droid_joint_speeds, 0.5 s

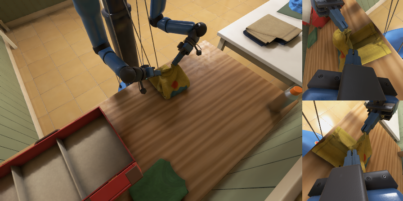R joints 5 -19 124 57 -102 -129, 316 -55 904, 2 82 -57, 65 42 63, 4. L joints 9 -17 123 57 -106 -131, 326 70 906, 1 -82 -57, -65 43 -62, 3. Torso joints 675. Base. Camera 755 -438 1574, -42 30 -86, 65 76 -5

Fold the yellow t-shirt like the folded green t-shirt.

[0.00, -0.14, -0.05, -0.04, 0.09, -0.38, 0.98, 0.04, -0.14, -0.05, -0.03, 0.05, -0.40, 0.98, 0.000, 0.000, 0.000, 0.000]
